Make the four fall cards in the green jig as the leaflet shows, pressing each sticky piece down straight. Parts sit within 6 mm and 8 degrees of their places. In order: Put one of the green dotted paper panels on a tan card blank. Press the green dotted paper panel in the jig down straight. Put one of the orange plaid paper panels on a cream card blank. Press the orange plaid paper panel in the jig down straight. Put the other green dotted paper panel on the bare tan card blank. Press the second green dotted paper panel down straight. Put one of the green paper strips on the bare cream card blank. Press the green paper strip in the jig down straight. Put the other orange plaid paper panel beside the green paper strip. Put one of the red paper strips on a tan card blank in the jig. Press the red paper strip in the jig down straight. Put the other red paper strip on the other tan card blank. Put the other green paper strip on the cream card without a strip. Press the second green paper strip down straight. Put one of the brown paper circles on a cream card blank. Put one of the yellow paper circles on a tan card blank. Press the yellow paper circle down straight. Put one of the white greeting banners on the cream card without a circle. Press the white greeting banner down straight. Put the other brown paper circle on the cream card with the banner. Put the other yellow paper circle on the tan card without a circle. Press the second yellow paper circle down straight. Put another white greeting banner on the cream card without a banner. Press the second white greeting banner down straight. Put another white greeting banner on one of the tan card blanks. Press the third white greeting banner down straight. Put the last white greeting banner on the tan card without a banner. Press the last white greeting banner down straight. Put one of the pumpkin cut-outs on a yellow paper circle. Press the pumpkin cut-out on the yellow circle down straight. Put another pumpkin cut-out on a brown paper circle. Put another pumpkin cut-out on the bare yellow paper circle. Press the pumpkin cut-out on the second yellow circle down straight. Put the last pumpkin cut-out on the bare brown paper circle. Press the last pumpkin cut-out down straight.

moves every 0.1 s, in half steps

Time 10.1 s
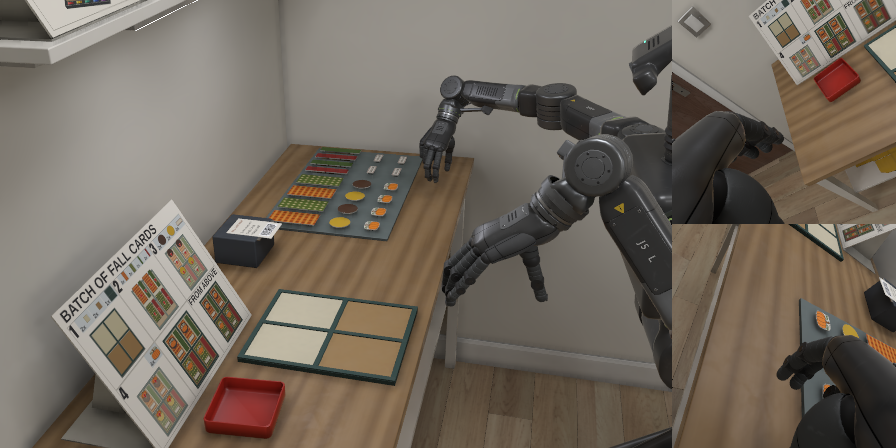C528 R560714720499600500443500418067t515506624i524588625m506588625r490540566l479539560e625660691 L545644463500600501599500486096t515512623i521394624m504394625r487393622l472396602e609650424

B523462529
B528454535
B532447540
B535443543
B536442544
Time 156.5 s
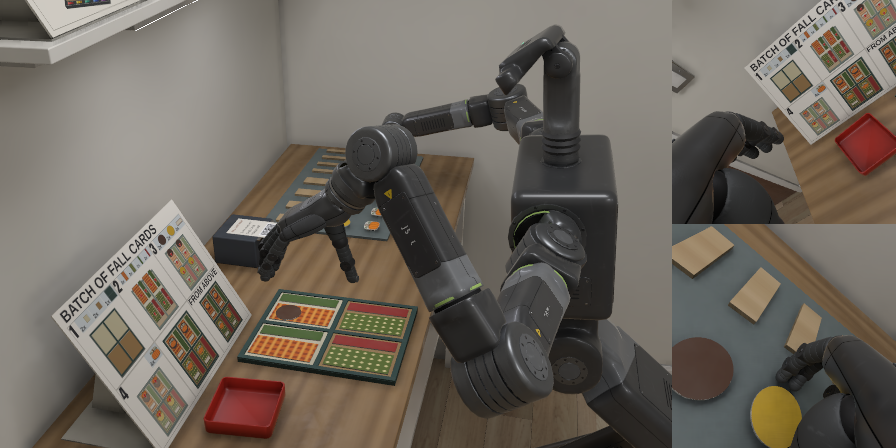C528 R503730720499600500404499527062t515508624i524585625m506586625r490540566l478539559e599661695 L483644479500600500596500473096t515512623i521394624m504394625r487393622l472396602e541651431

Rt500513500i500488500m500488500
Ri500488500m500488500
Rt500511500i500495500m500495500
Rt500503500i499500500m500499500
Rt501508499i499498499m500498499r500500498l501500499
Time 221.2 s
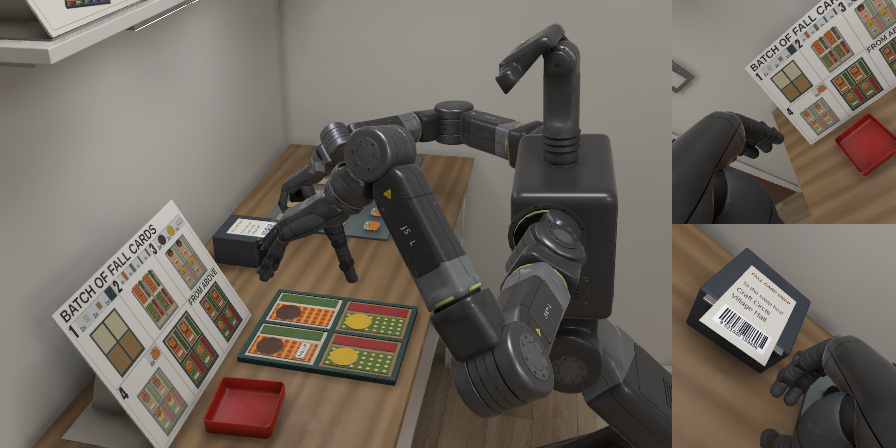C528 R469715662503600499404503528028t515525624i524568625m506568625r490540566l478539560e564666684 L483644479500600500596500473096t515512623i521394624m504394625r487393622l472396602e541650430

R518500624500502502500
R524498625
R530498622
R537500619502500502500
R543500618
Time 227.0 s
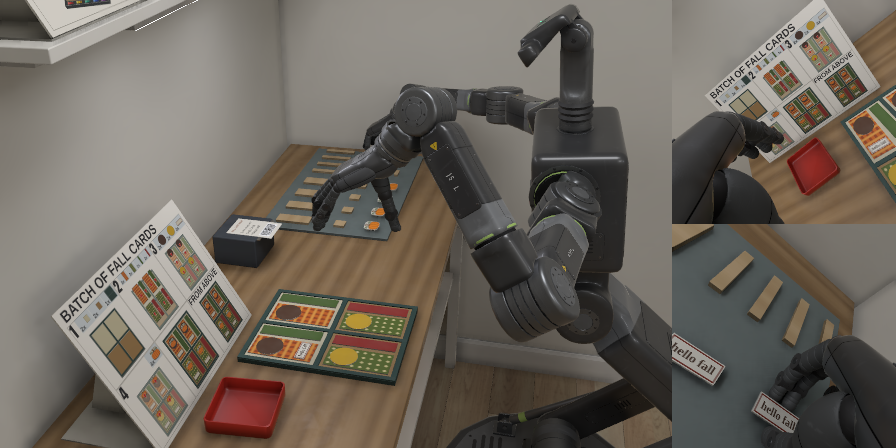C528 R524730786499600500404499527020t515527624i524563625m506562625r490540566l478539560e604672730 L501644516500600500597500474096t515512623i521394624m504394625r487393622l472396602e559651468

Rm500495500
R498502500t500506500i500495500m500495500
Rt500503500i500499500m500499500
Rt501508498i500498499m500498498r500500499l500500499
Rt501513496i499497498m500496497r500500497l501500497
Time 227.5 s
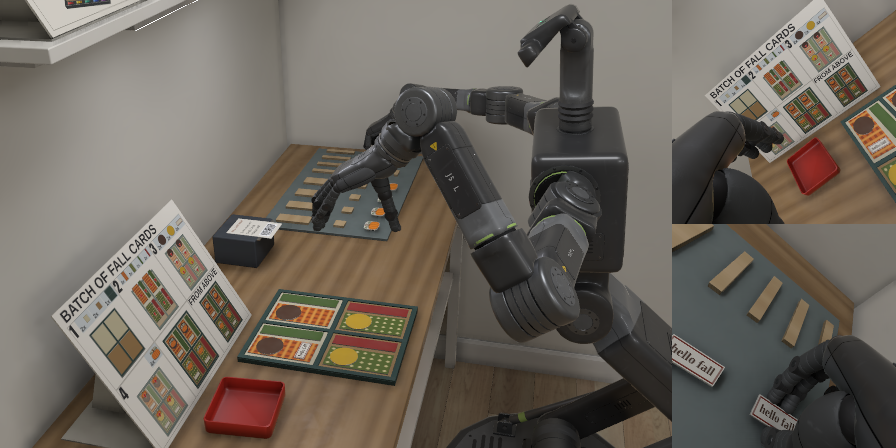C528 R523730786499600500404499527017t515528625i524560625m506560625r490540566l478539559e604672730 L501644516500600500597500474096t515512623i521394624m504394625r487393622l472396602e559651468

Rt502515495i499495498m500494497
Rt501514496r500500497
Rm499494498r500500497l501500497
hold
Rr500500497
Rr500500497l500500498
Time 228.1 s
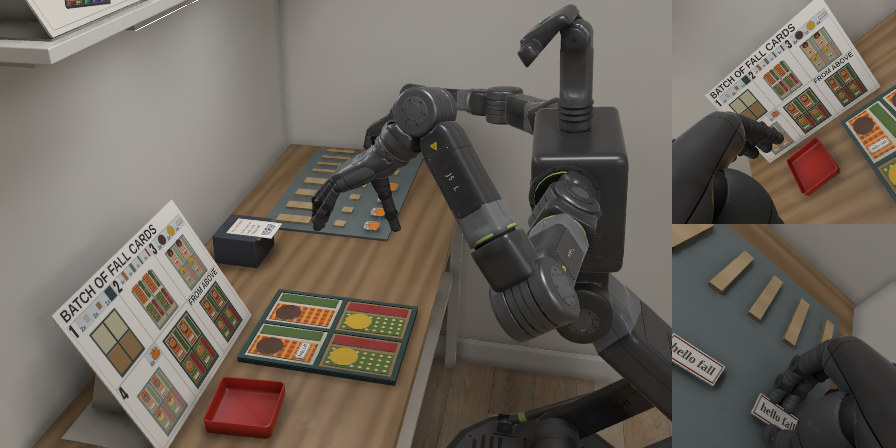C528 R523730786499600500404499527016t515529624i524560625m506560625r491540561l479539555e604672730 L501644516500600500597500474096t515512623i521394624m504394625r487393622l472396602e559651468

R498490498
R497472495r500501497l500500498
R492458487
R486456470
R474464444t501512497r499501499l500501499
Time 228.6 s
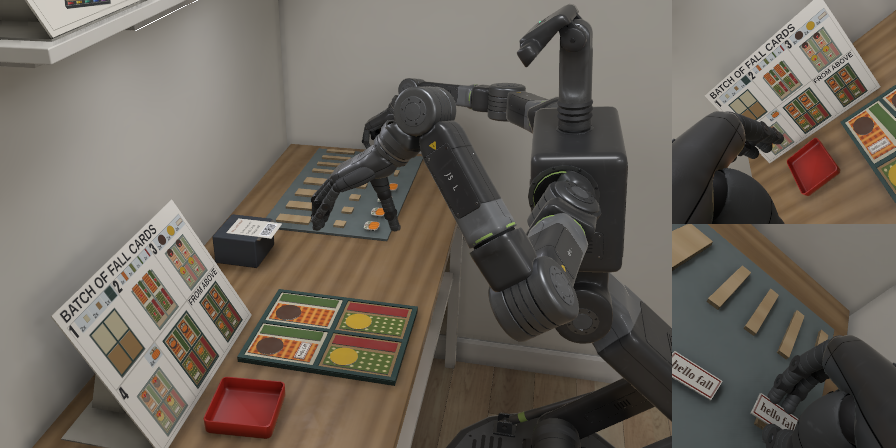C528 R522725784499600501404499527015t515530624i524560625m506560625r491541557l479539552e606669731 L501644516500600500597500474096t515512623i521394624m504394625r487393622l472396602e559651468

R462474417
R452482402e512488504
R449484393r500502499l500501499e504486503
R448482389
R448484389
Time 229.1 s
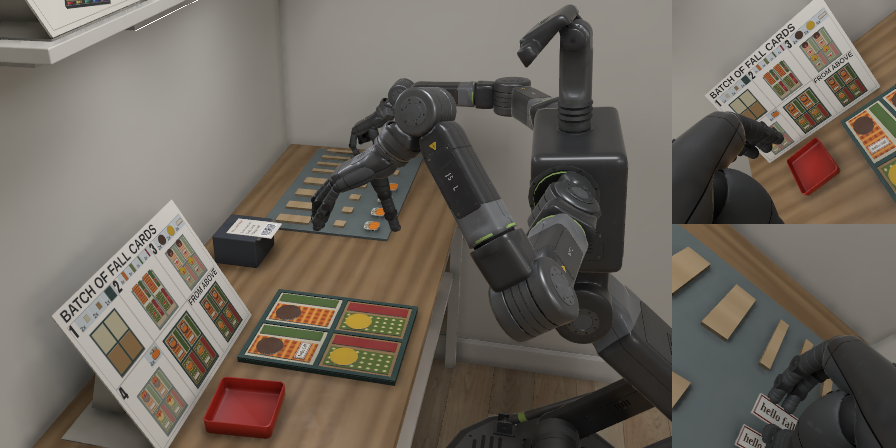C528 R512720763499600501404499527015t515530624i524560625m506560625r490542556l478541551e609666731 L501644516500600500597500474096t515512623i521394624m504394625r487393622l472396602e559651468

R450484387
R452486388
R455488386
R457488384
R461490383e457500489
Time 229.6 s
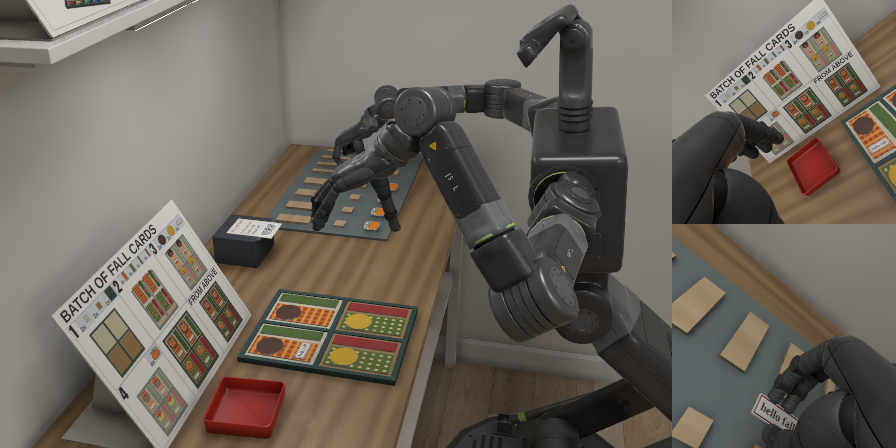C528 R499716732499600501404499527015t515530624i524560625m506560625r490543556l478541551e601668730 L501644516500600500597500474096t515512623i521394624m504394625r487393622l472396602e559651468

R465492383e453498487
R467494384
R469494382
R472496380
R474498379
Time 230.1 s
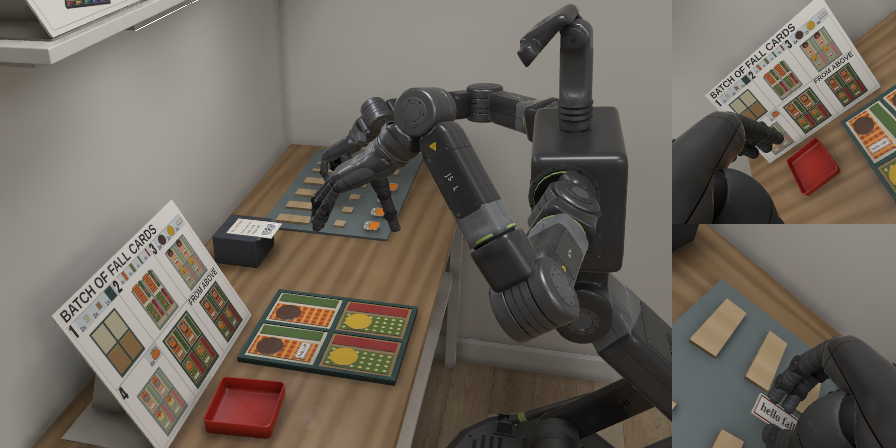C528 R491715703499600501404499527015t515530624i524560625m506560625r490543556l478541551e589669725 L500644516500600500597500474096t515512623i521394624m504394625r487393622l472396602e560650468

R476498379e434506468
R477498381e433502464
R477498381e430504457
R477500381e429508449
R480500380e428508443
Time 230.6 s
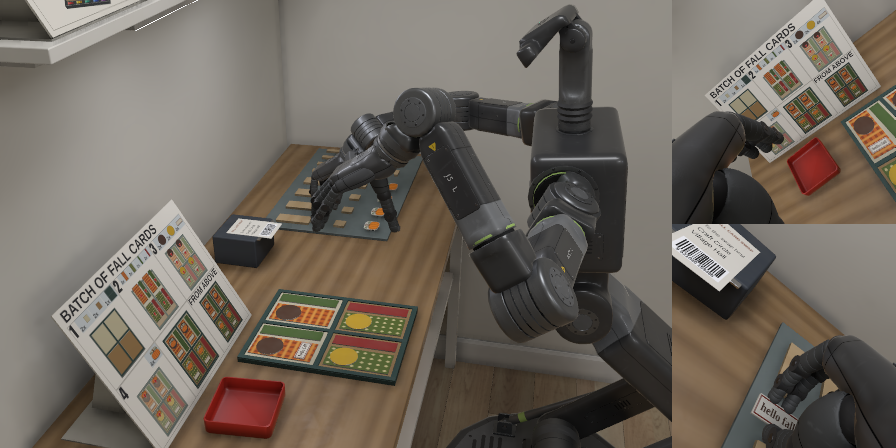C528 R485715673499600501404499527015t515530624i524560625m506560625r490543556l478541551e571670715 L500644516500600500597500474096t515512623i521394624m504394625r487393622l472396602e559651468

R481498382e430506439
R484500380e431506433
R485500382e436506428
R490502381e439506422
R492502381e444504417
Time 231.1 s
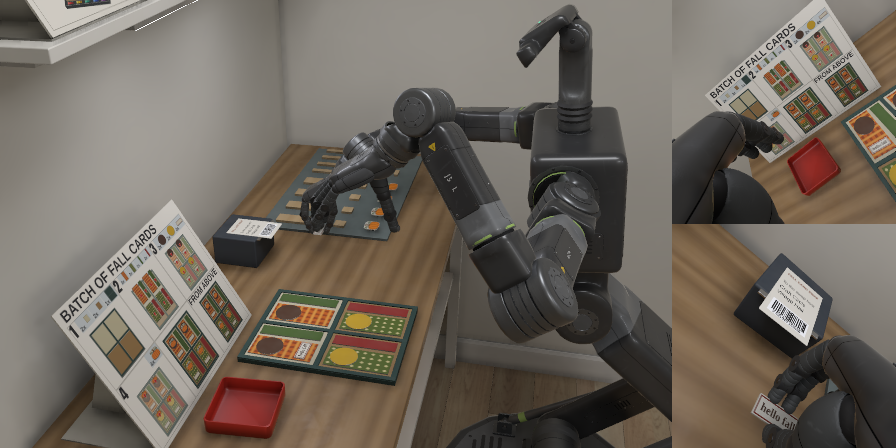C528 R481715646499600501404499527015t515530624i524560625m506560625r490543556l478541551e555672698 L500644516500600500597500474096t515512623i521394624m504394625r487393622l472396602e559650468

R494502378e447504411
R496500378e451504408
R500504379e456504404
R502504379e463502399
R504502379e469498396
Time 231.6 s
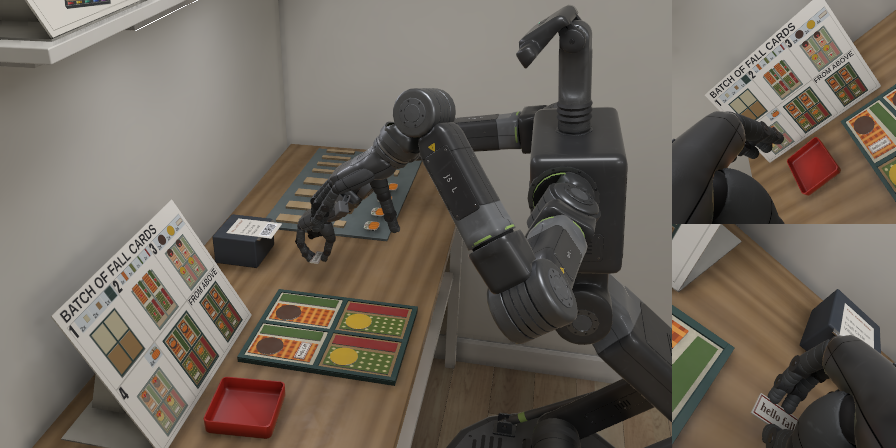C528 R479717612500600501404499527015t515530624i524560625m506560625r490543556l478541551e543673675 L500644516500600500597500474096t515512623i521394624m504394625r487393622l472396602e559651468

R506502380e473480395
R508504382e480478394
R507504388e488486393
R507504402e496498404
R505502426
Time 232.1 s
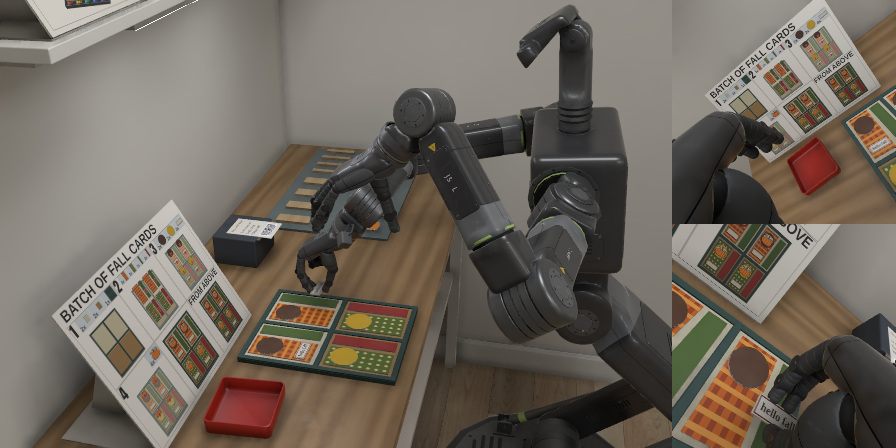C528 R480718584500600501404500527015t515530624i524560625m506560625r490543556l478541551e539670649 L500644515500600500597500474096t515512623i521394624m504394625r487393622l472396602e559650468

R505500456
R505498483
hold
hold
hold
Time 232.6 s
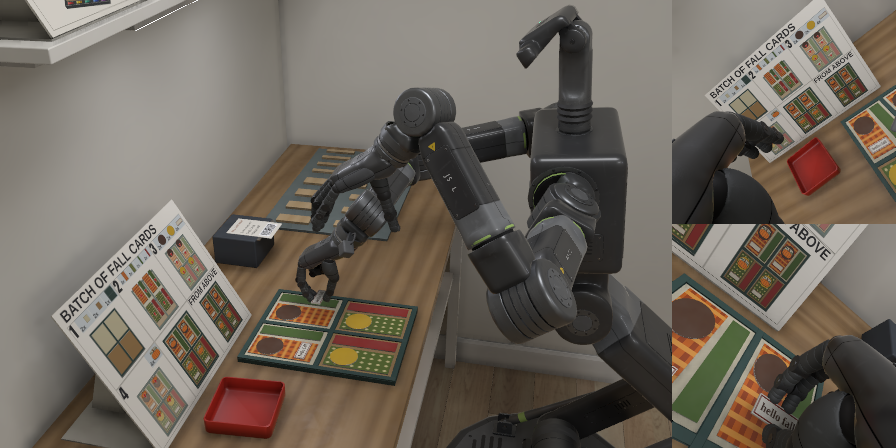C528 R481719578499600501404499527015t515530624i524560625m506560625r490543556l478541551e539670644 L500644516500600500597500474096t515512623i521394624m504394625r487393622l472396602e559650468

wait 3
R504498503
hold
hold
Rt500512497i499494498l500501500
hold
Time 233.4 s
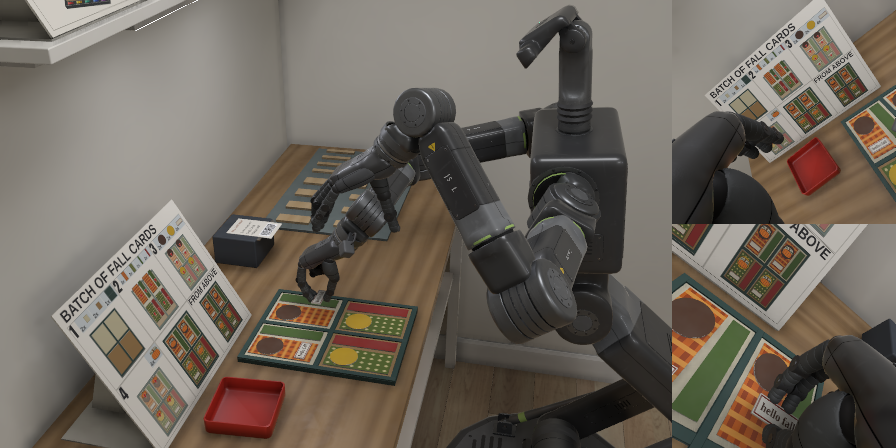C528 R481719578499600501404499527015t515530624i524560625m506560625r490543556l478541551e539670644 L500644516500600500597500474096t515512623i521394624m504394625r487393622l472396602e559650468

R502500502
R502518500500496500500
R502540500500492500500
R502548498
R502538500t500509498i499496499m500495498
